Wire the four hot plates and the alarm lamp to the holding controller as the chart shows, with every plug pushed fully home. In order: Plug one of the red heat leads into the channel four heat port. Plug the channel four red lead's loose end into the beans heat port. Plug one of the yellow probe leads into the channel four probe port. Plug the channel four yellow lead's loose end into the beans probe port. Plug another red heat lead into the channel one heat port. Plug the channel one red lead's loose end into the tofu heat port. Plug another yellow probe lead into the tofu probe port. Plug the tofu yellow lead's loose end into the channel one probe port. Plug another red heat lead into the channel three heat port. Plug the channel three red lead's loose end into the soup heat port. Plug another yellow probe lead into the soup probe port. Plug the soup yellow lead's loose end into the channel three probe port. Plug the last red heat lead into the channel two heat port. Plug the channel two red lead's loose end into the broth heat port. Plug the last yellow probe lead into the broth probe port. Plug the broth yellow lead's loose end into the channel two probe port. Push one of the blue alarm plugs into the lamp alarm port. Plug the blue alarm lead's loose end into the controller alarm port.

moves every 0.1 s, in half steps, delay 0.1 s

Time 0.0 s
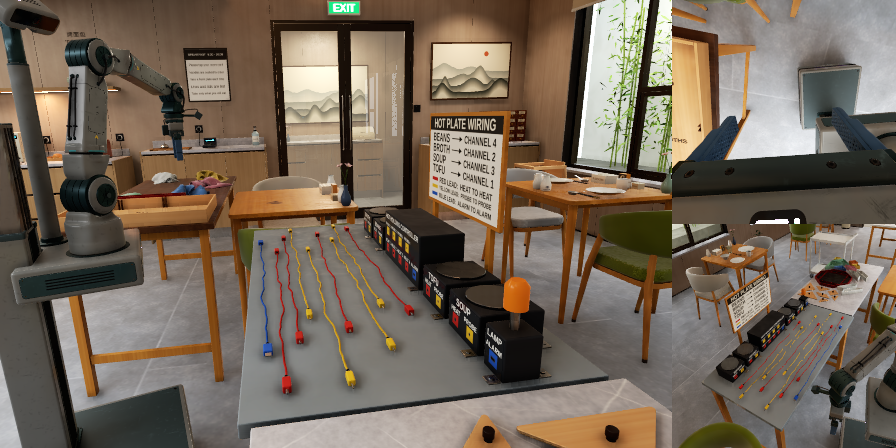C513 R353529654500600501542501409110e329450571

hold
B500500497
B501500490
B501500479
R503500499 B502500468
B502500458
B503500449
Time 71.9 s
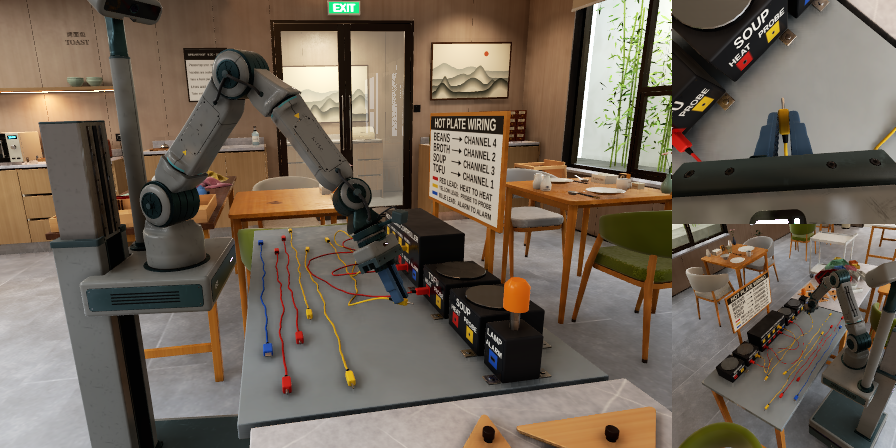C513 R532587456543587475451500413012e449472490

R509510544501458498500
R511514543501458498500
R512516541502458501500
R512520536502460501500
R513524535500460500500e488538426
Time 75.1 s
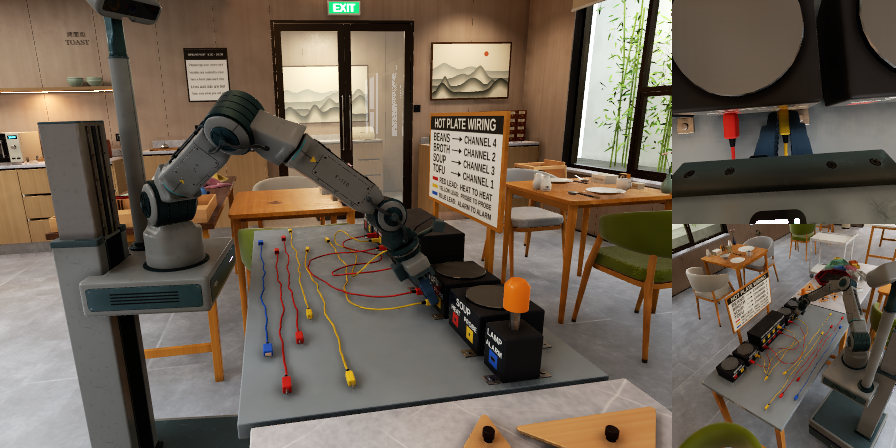C513 R552596474547588508516500401012e452496460

R497500501
R499500502501498498512
R497500501
hold
R498500499500500500500
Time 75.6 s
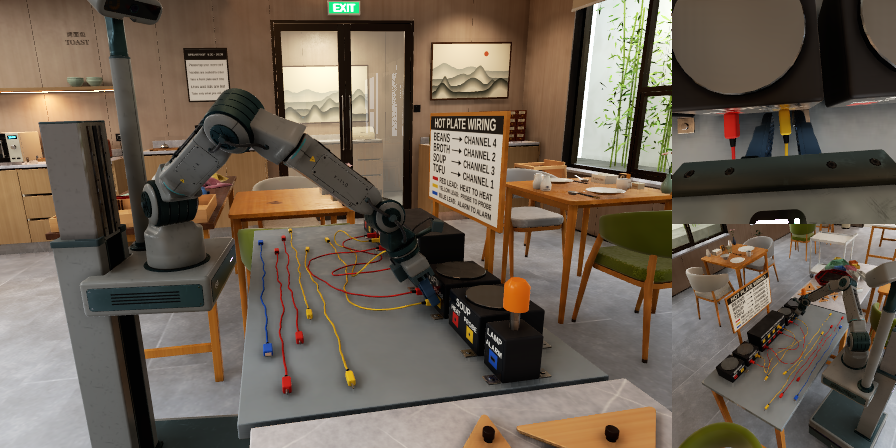C513 R552597475548587508517500401024e452495460

R500498500
R496488500
R487472501
R474450511500494500500e464472489
R464434527500486500500
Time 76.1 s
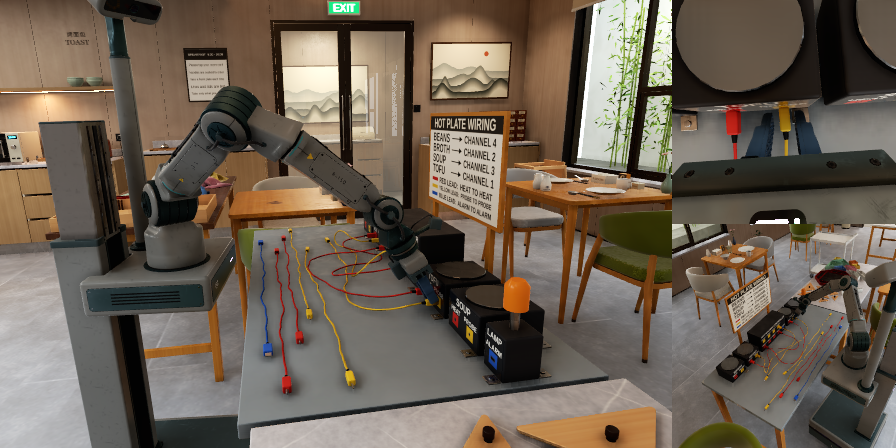C513 R550593475548587509517500401024e448492459

R455432554500476500500
R451440580500468500500
R450452599502464501500
R450462603502464501500
R451472609502464501500e485486505
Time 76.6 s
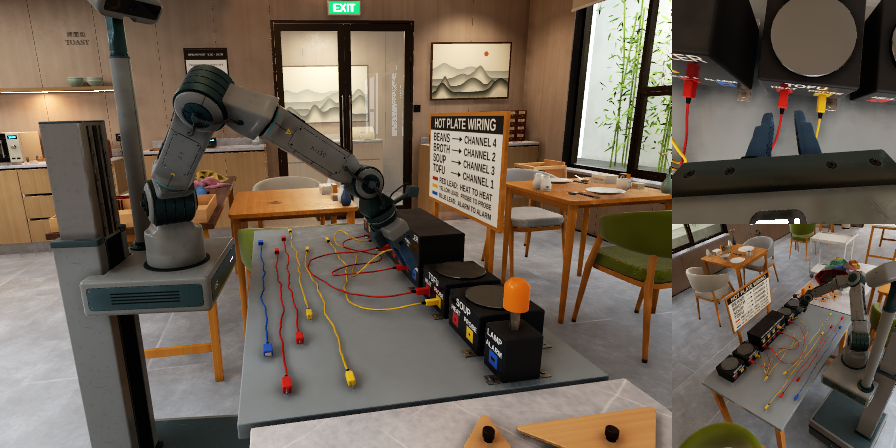C513 R539578492545587520540500408024e438483459

R453478613500464500500e494492506
R456484612500464500500
R456486612502464501500
R457490615502466501500
R456492612502466501500
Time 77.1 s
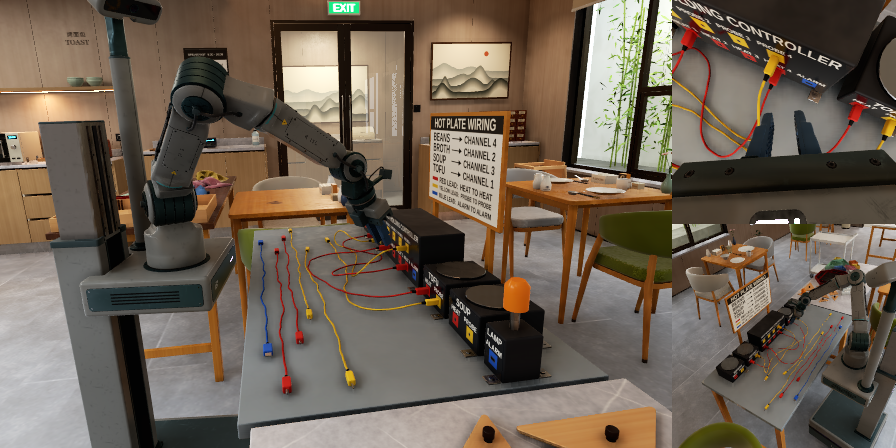C513 R527572521537587533566500425024e438481462

R458494613500464500500e530506517
R458498613500464500500e536512518
R458500613500464500500
R458500616502466501500
R459502614502466501500
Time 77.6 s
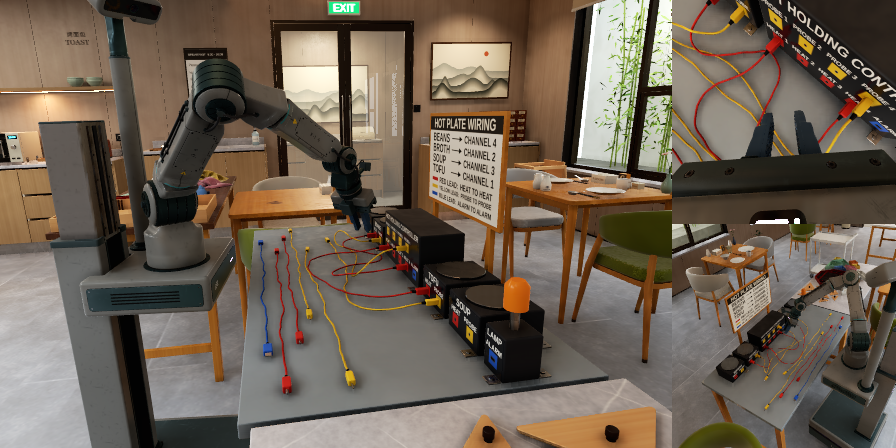C513 R516572550525587542586500449024e447482469

R460506613502464501500
R460508613500464500500
R460508613500466500500e558528550
R459510612500466500500
R460514610503464499500
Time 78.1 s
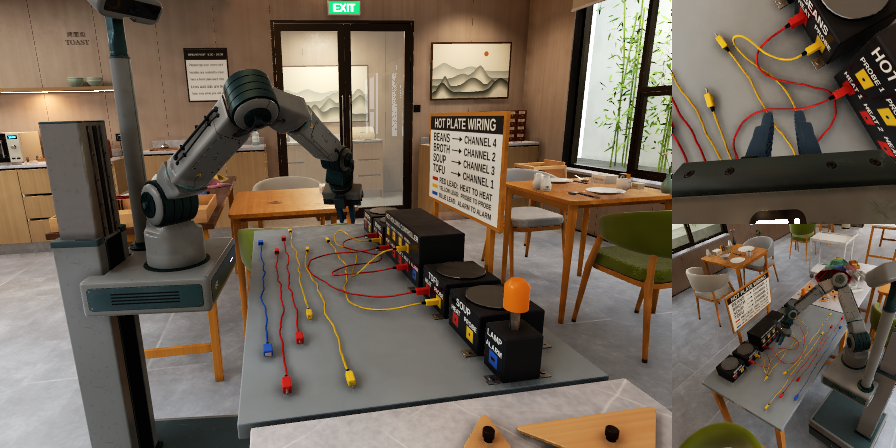C513 R505573579511587548597500478024e462488482

R462516611503464499500
R462520611500466500500
R462524611500466500500
R462528606500466500500e552554581
R465536599500466500500
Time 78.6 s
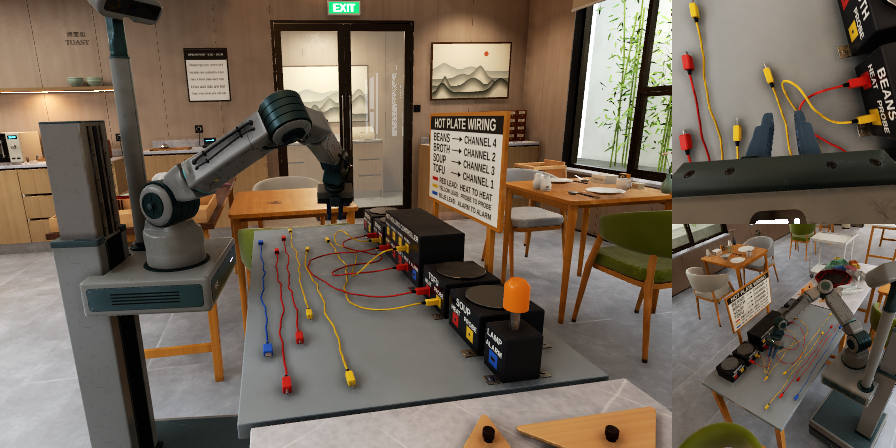C513 R495578608495587550600500509024e476499501

R470542588500470500500
R479544562503480499500
R489538536503490499500
R495522511
R498508503
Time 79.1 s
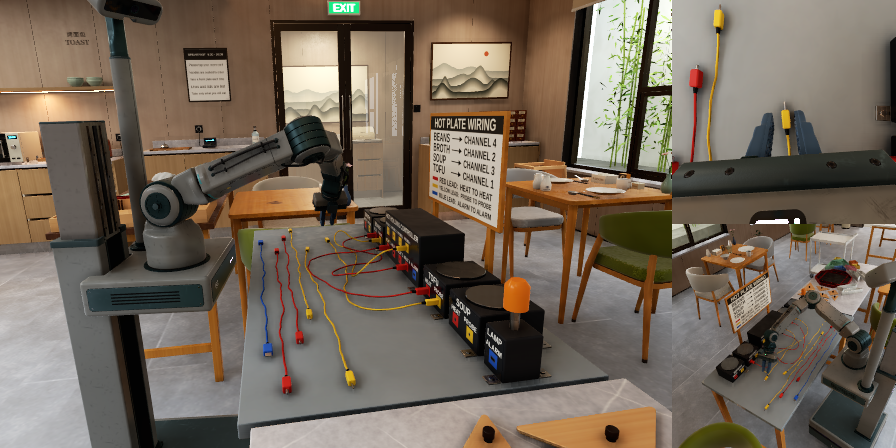C513 R490589624486586548596500528024e482509514

hold
hold
R502518501
R502538501
R502552501500498500500
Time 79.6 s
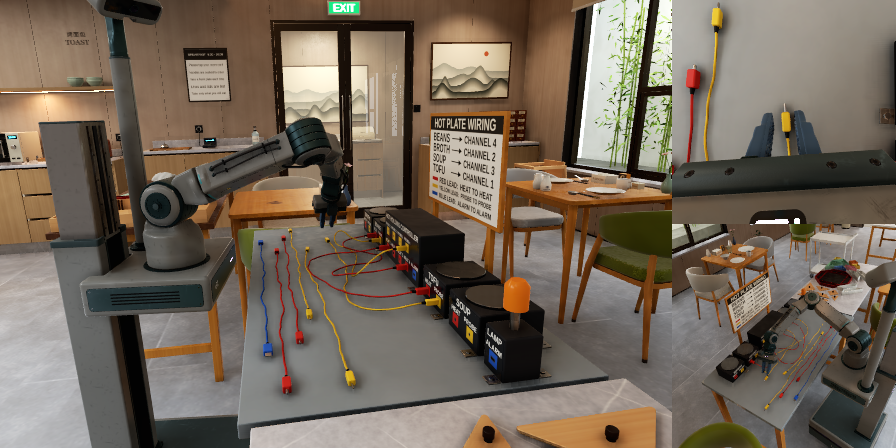C513 R489591625486586548596500527024e483511515

R501552498
R501538498e508524505
R500524500e505516503
R500510500e503508502
Re502504501
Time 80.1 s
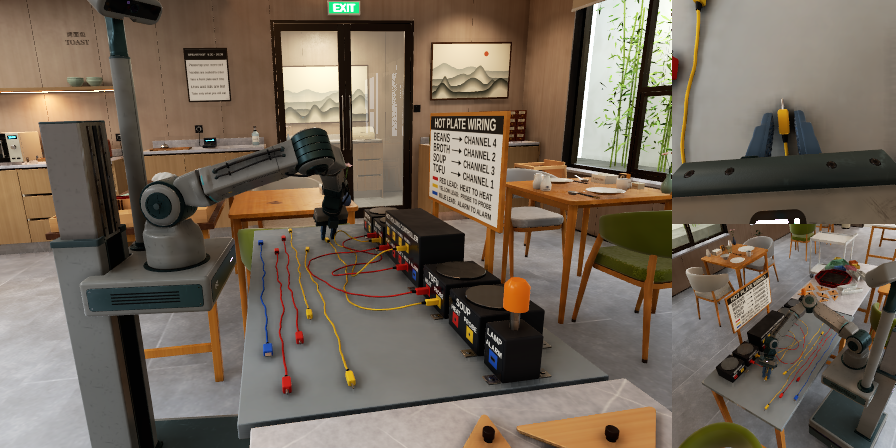C513 R490601625486586548596500528024e485516517

hold
R500500500500500500476
hold
hold
hold
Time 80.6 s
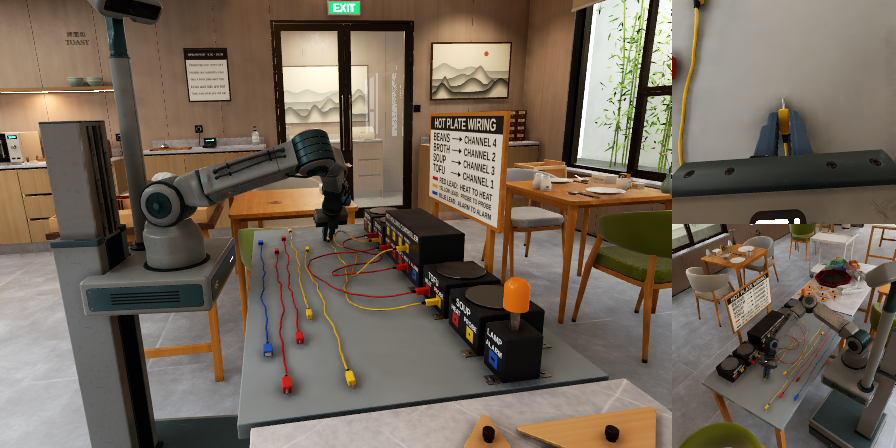C513 R490601625486586548596500528012e485516516

hold
hold
R498488499500504500500
R499474497500510500500
R502458494500522500500
R504450491500532500500
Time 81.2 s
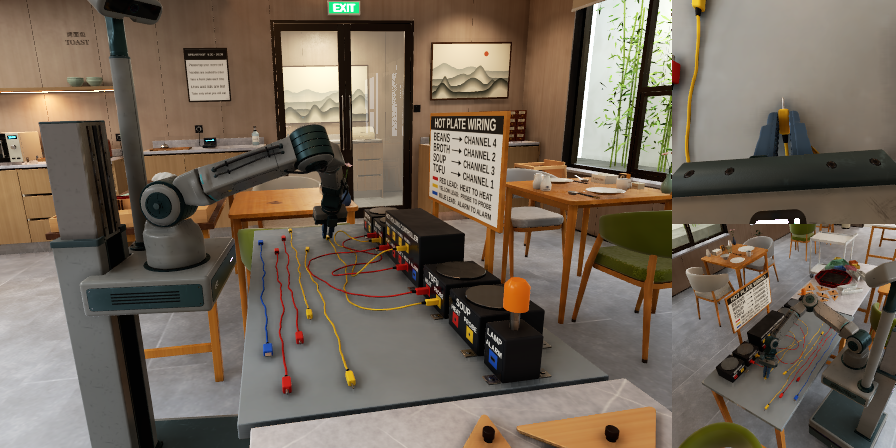C513 R490597624489586549598500521012e483510516

R507448485500538500500
R510450480500538500500
R514452475500538500500
R515454469500538500500
R518458464498540499500
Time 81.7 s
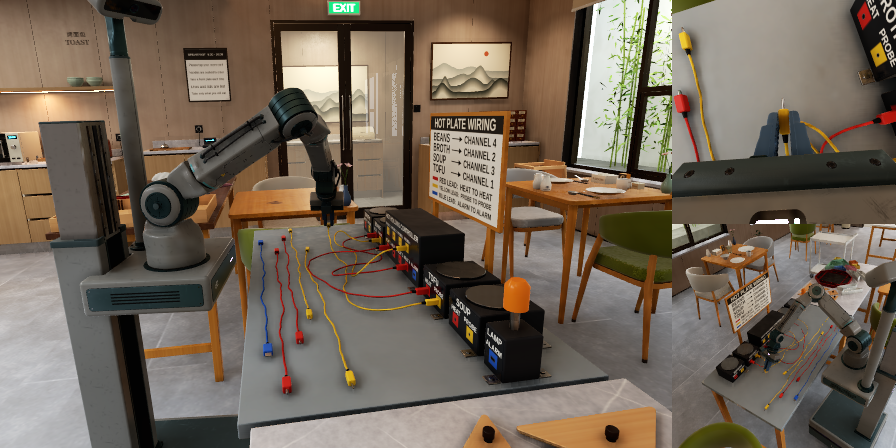C513 R492584619506586550599500488012e471488516

R521464461498540499500e444432502
R523470458500538500500e447440501
R526476452500538500500e447446504
R527478451500538500500
R526484452498538499500
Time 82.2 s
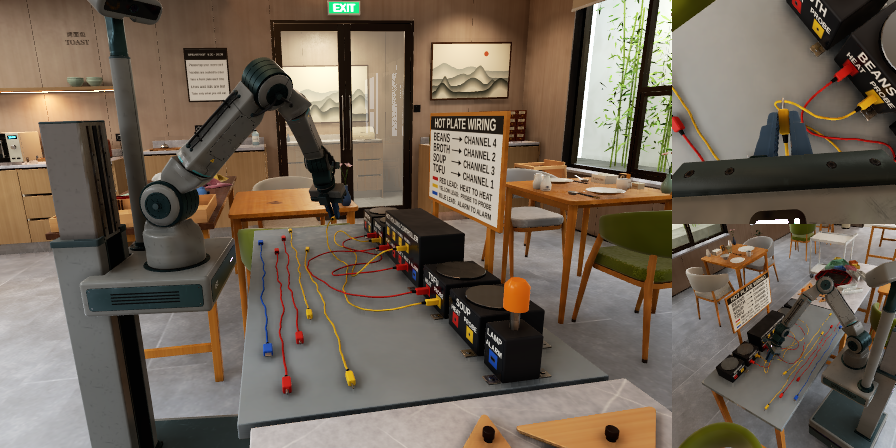C513 R498577609521586546591500458012e460475517

R530486450498538499500
R530490450498538499500
R531494449500538500500
R531496449500538500500
R532498447500538500500
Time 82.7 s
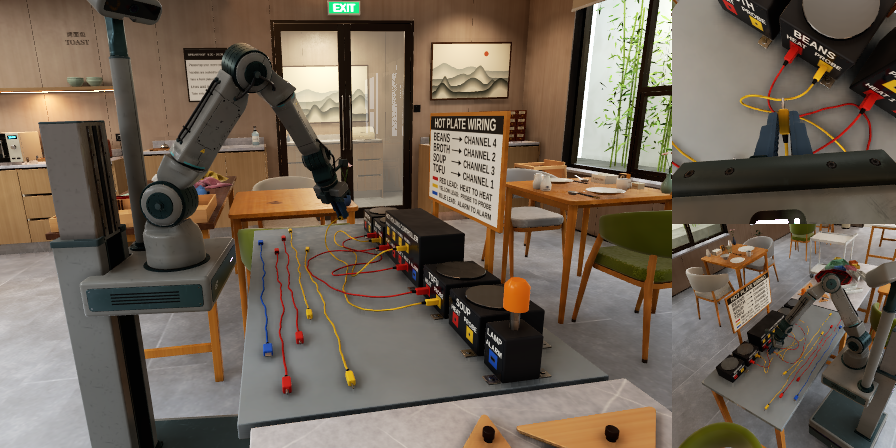C513 R506575595536587535569500428012e446464523

R533502450498538499500
R533506450498540499500
R533508452498540499500
R533510452500538500500
R535514453500538500500
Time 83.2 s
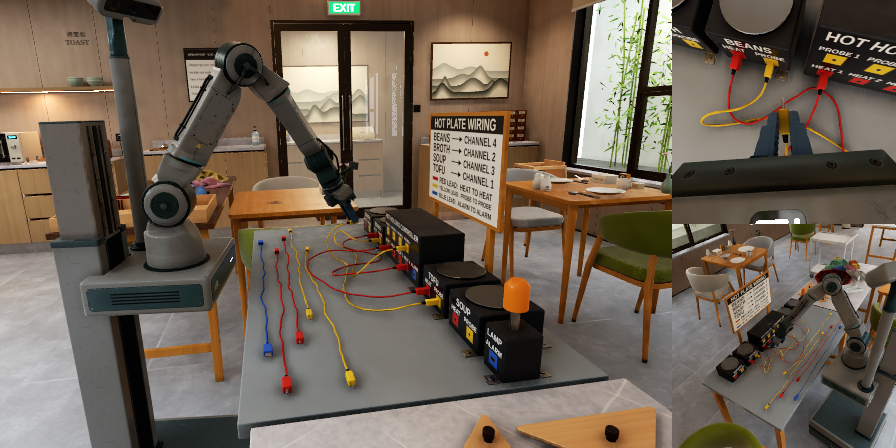C513 R515576583546587520541500409012e441462530

R534518458500536500500
R532522466498534499500
R529522478498526499500
R521520490498516499500
R513512494
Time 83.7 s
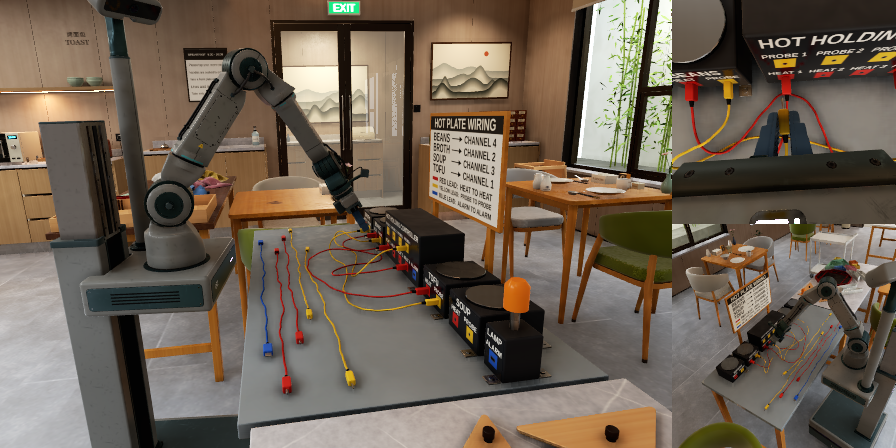C513 R522581575549587508517500401012e443464536

R504504498501502498500
hold
hold
hold
R515500503
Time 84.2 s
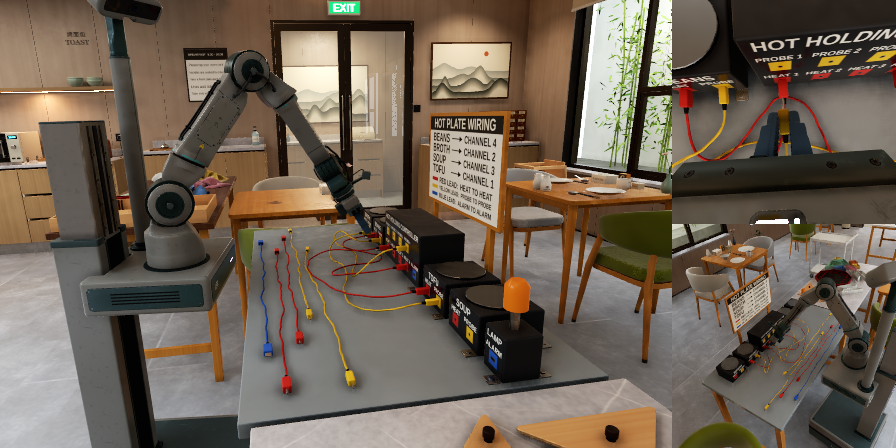C513 R523582575550586507515500401012e444465538

R533498505499498502500
R543500504
R543500504
R532500506
R524498506e521512485
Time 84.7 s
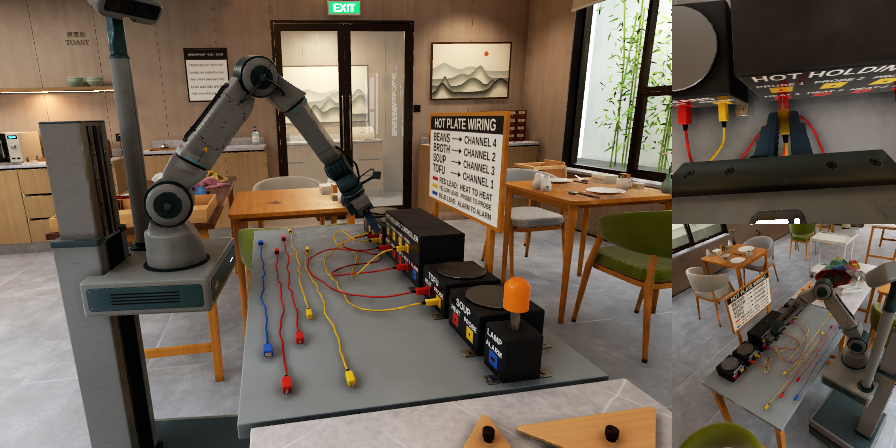C513 R532582576549587507516499401012e451469536

R522498502e519512486
R525498502e516512489
R527500506e515512495
R526500505e516512498
Re510508499
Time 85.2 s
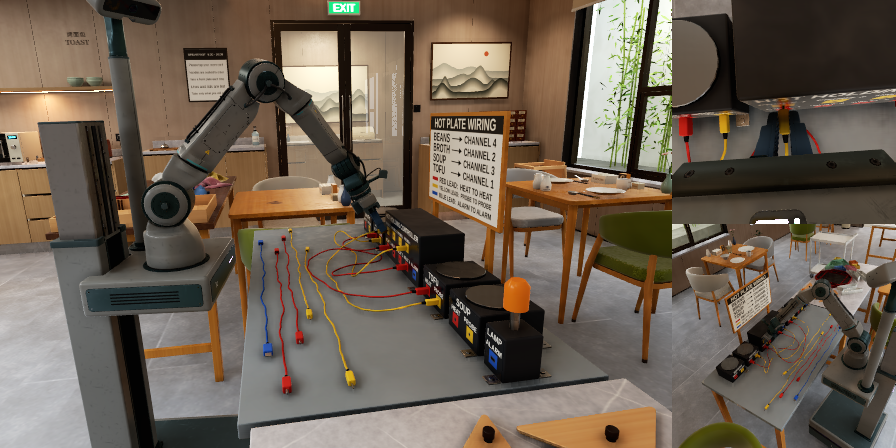C513 R536582577548587507516499401012e455472533

R515502503
hold
hold
R506500502
R499500502
R497500501
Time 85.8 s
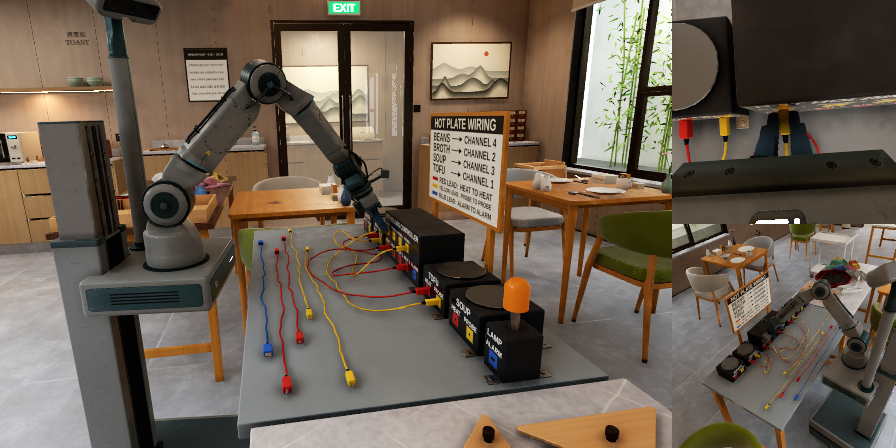C513 R536582577548587507516499401012e455472533

R497500501501500498512
hold
hold
hold
R497498501
R494488498
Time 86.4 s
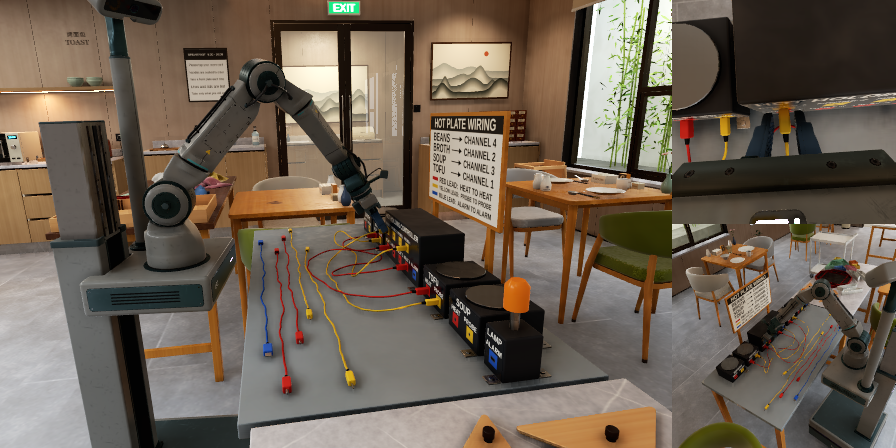C513 R536582577549587508516500401024e454471533

R487474499500498500500
R469462504500488500500
R452456512499478502500
R435462527499470502500
R426474538500464500500
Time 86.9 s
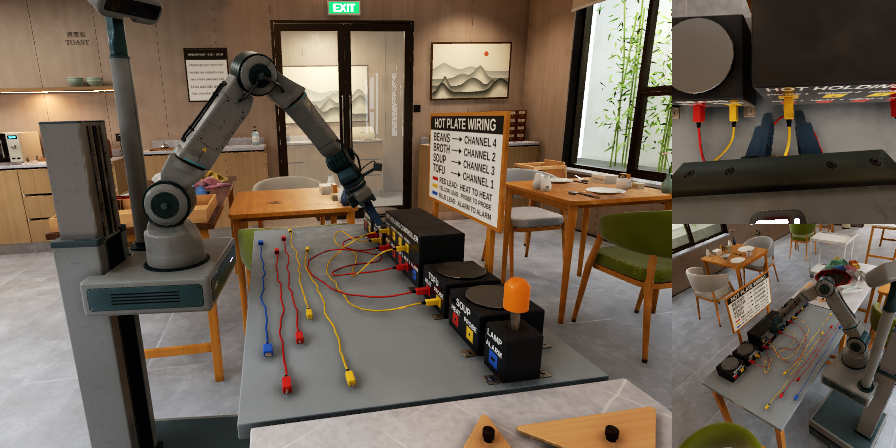C513 R528574578548587512526499403024e447465528

R420486546502460501500
R420492550502458501500
R423498553500460500500
R422504554500460500500
R423506557499458502500
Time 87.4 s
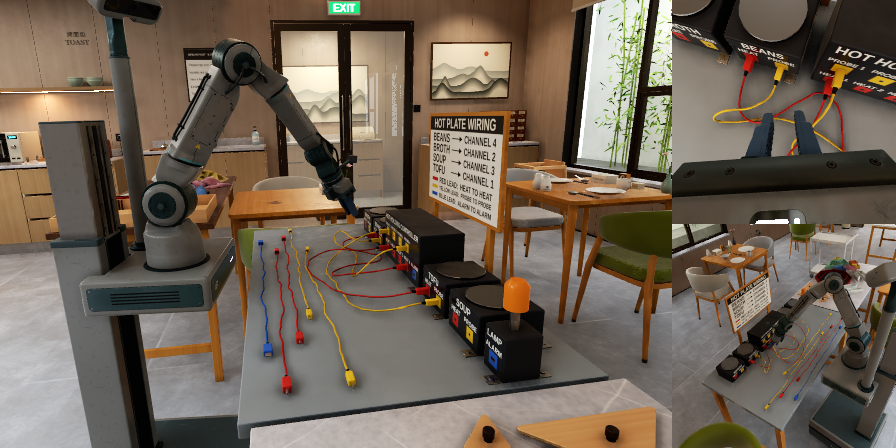C513 R508571591541587528558499418024e440460526

R425508554501458503500
R425512554502460501500
R424514555502460501500
R423516557500458500500
R425518556499458502500
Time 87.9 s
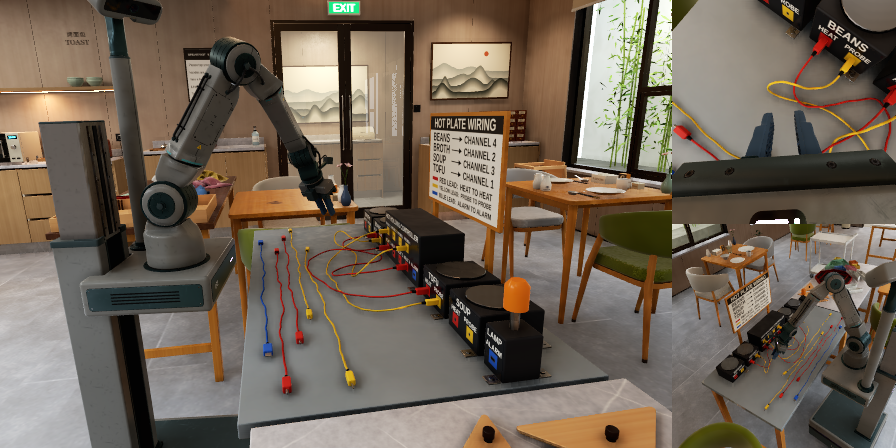C513 R488573605528587541583500444024e442462525

R425520556499460502500e536522504
R426520555502460501500
R426522555502460501500
R426522555502458501500
R426526555500458500500
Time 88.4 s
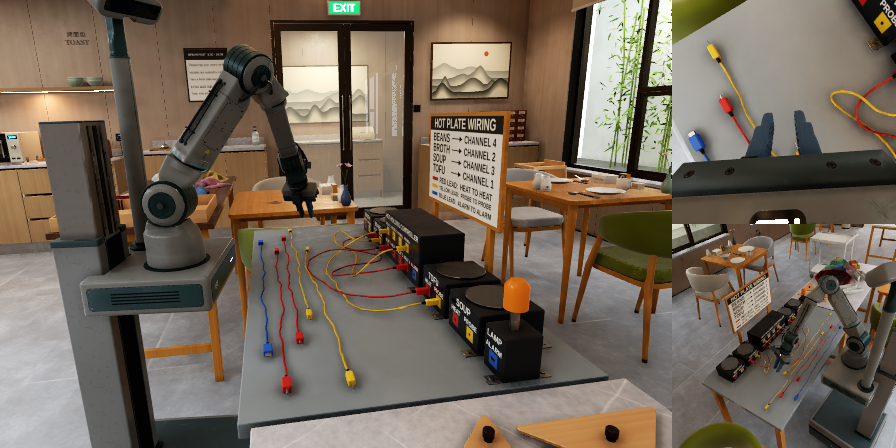C513 R469579619511587548597500477024e451468528

R429528551500460500500
R431530551500462500500
R439532546501464503500
R454532534502474501500
R470528521500484500500
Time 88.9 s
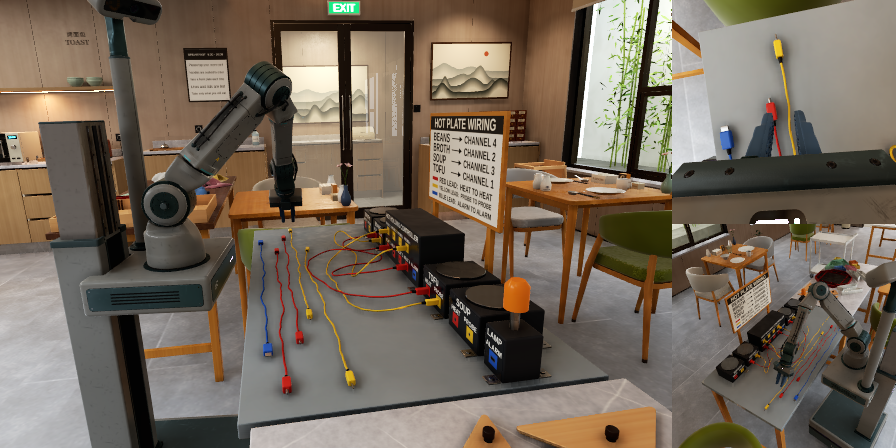C513 R452586632494587549599500511024e461478537

R484516511
hold
hold
hold
R497518501
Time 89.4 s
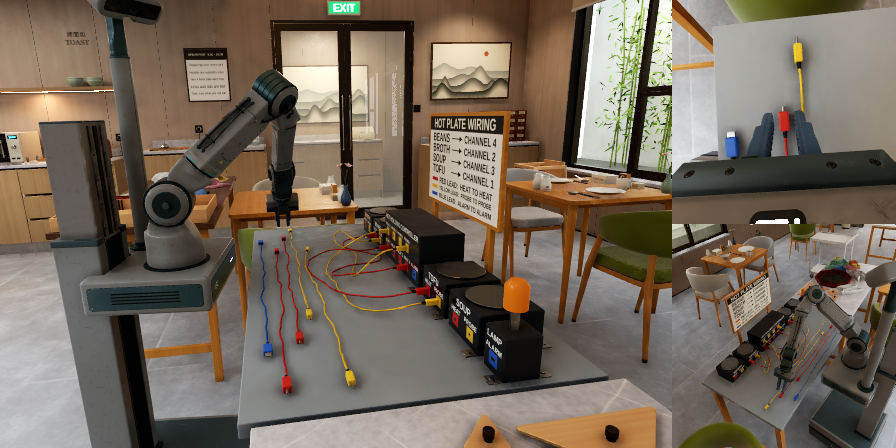C513 R449589634492587549599500515024e461479540

R497536501
R497550501
R500550500
R500538500
R500522500
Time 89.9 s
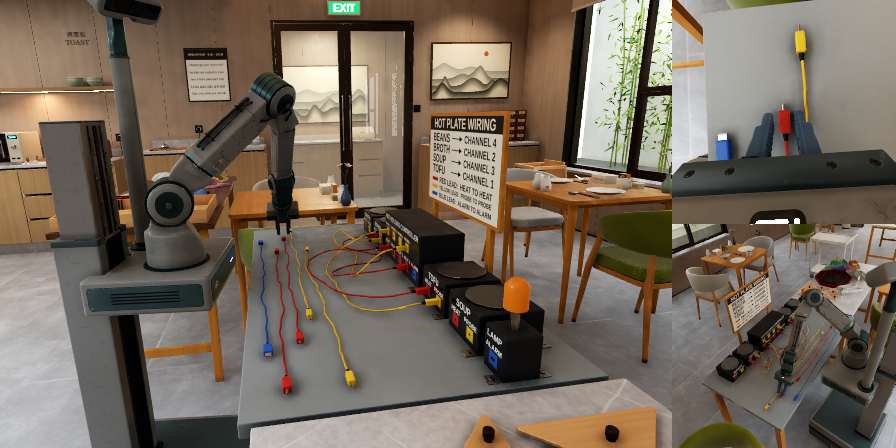C513 R449599634492587549599500515024e457480550

R501510498
hold
hold
R500498500500498500476
hold
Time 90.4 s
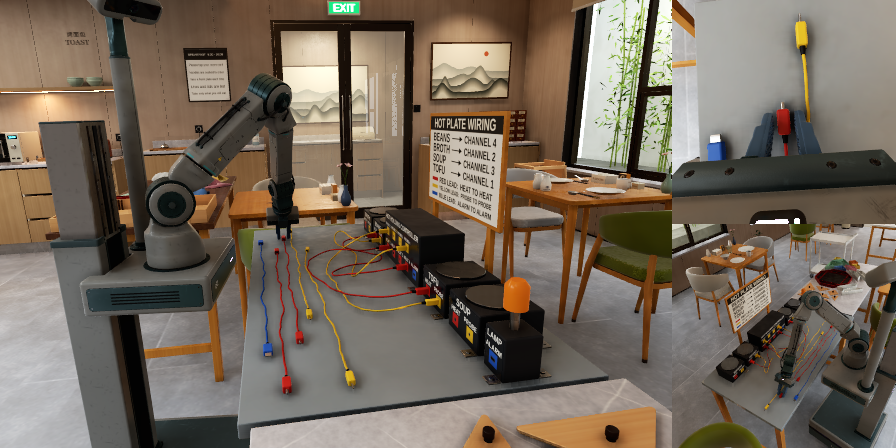C513 R449601634492587549599500515024e456480552

hold
hold
hold
hold
R504482498500504500500e511500479
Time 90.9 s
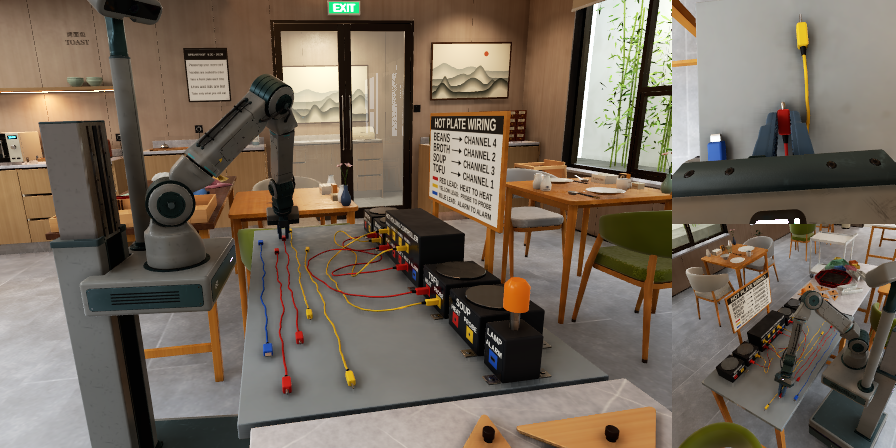C513 R449601634492587549599500516014e457481551

R509460497500508500500e517496456
R527430484500518500500e498472437
R542412472500530500500e475450429
R553408455500538500500e462442423
R561420442500540500500e460448422
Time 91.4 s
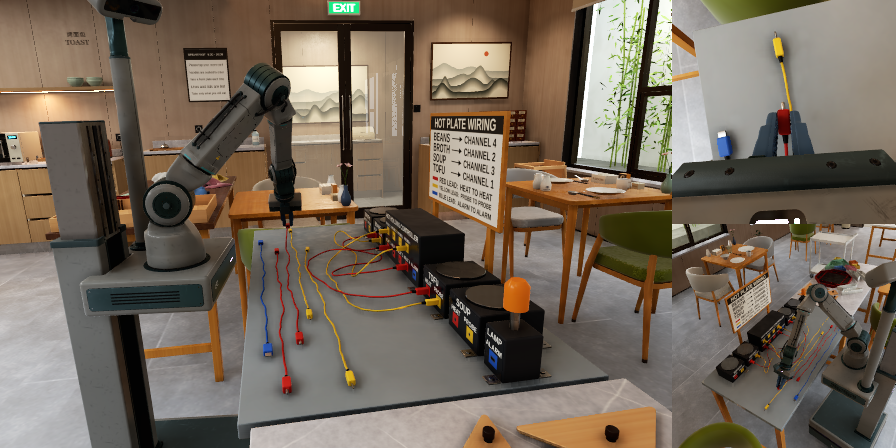C513 R457584629502587550600500496014e454472536

R569436430500540500500
R574448422500538500500
R576460416500538500500
R576470411500540500500
R575478410500540500500
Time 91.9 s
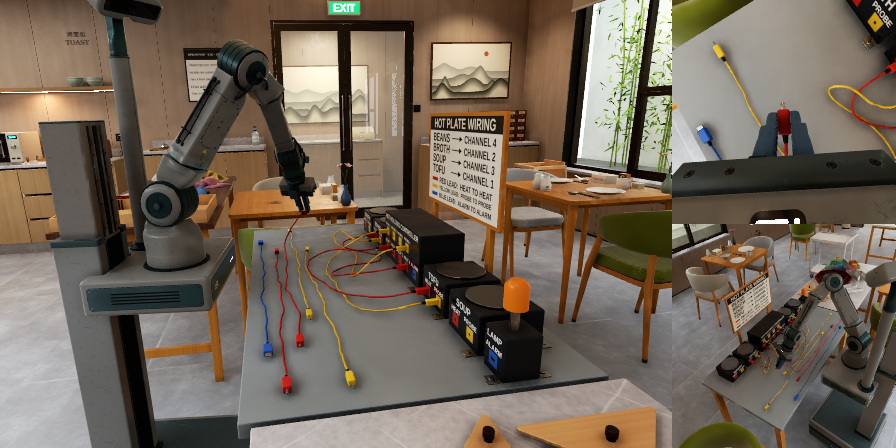C513 R473572611517587547594500466014e446464521

R576484409500540500500
R578492405500540500500
R578496405498540499500
R576502404498540499500
R575508406498540499500
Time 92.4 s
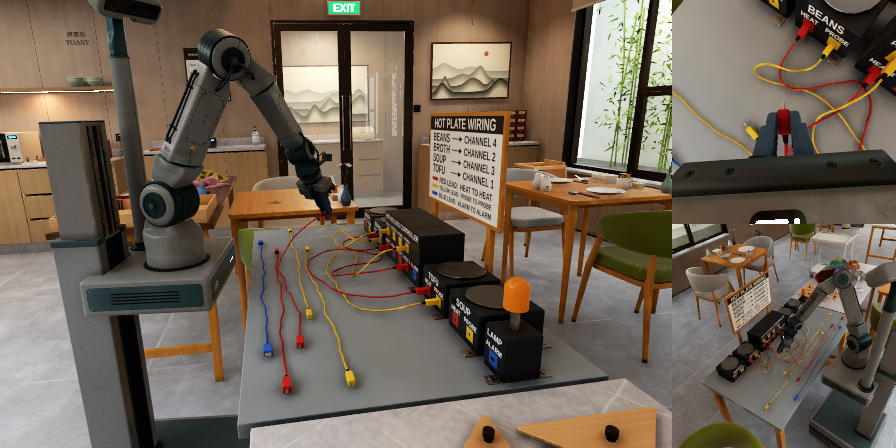C513 R493569587532587538576500435014e437459512

R575516406500540500500
R573522406500540500500e508504503
R573530406498540499500e516508513
R571534408499538497500e522510529
R570544414499538497500
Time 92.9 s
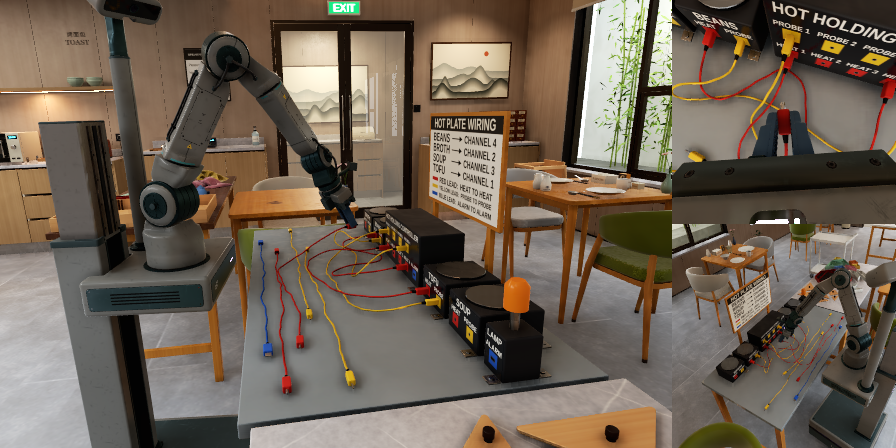C513 R512575563543587525549500413014e438459512

R567554419500540500500
R557562434500538500500
R545564448498534499500
R532558468498524499500
R524550482498514499500
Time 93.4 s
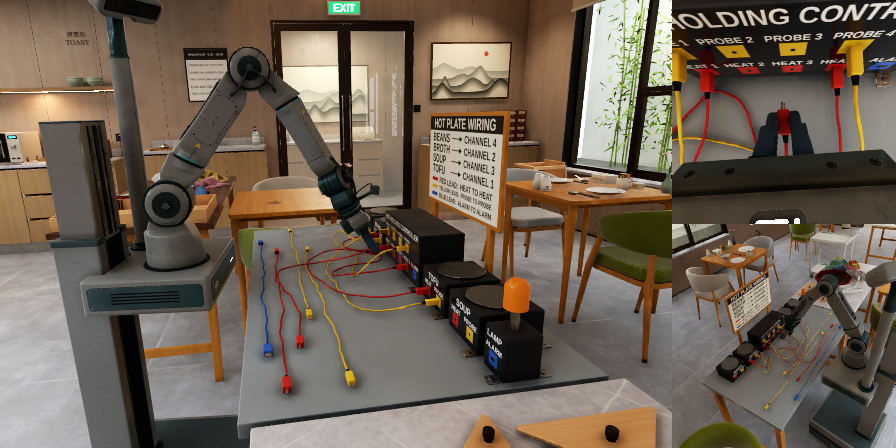C513 R527591545548587509518500402014e449467534

R511534490498508499500
R504514498
R499502502
hold
hold
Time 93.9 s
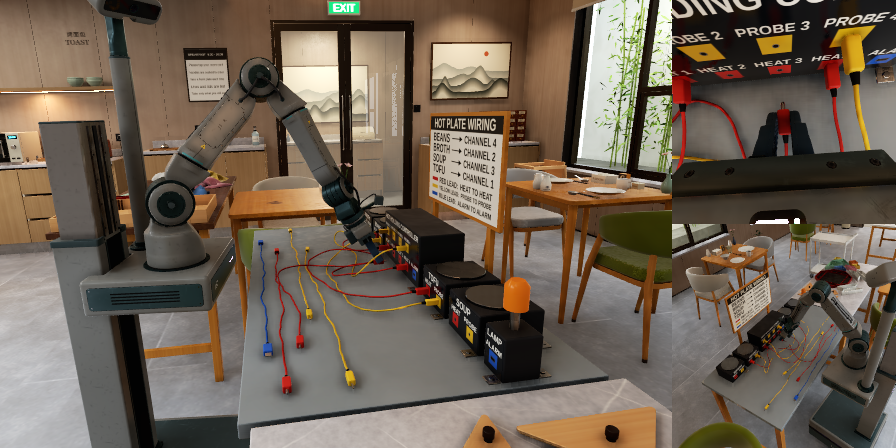C513 R529596544549587507515500401014e451471541

R506500502
R513500501500498500500
R519500500
R521500501499498502500
R521498504
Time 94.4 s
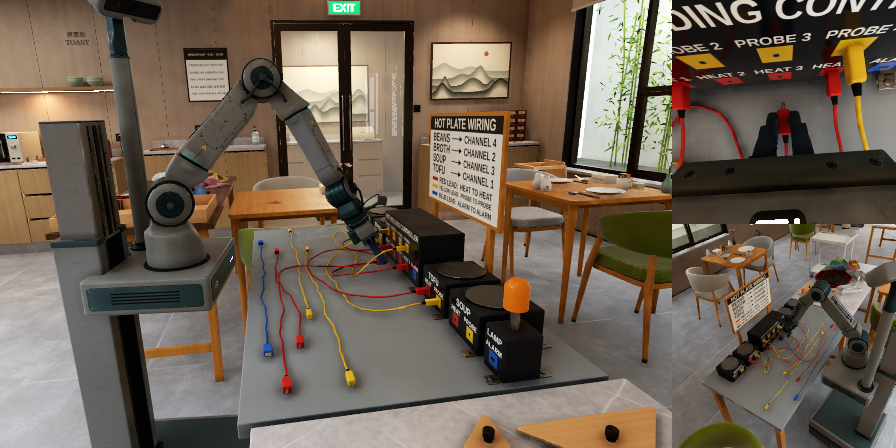C513 R532596545549587507516499401014e454472536

R519498503
R521500504
R521500504
R519500503
R513500501
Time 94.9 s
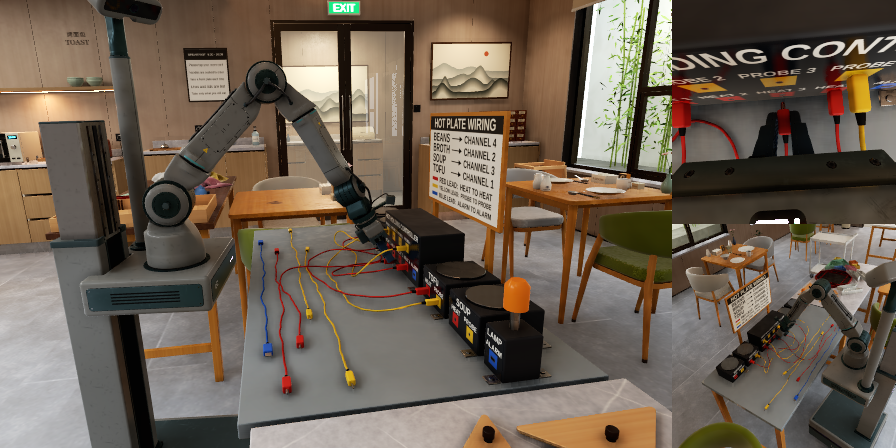C513 R537596545548587507516499401014e457474530

R511498502
R509498501
R511500502
R518502502
R521500504
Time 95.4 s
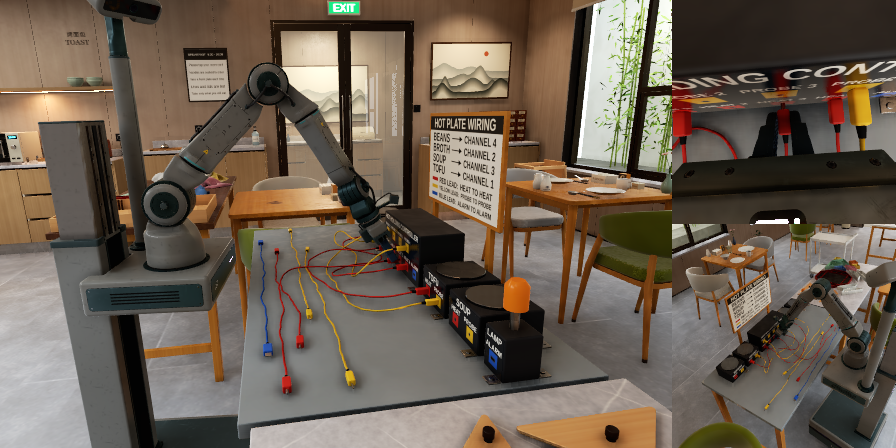C513 R539596546548587507516499401014e459475527

R524502504
R524502504
hold
hold
R506502502
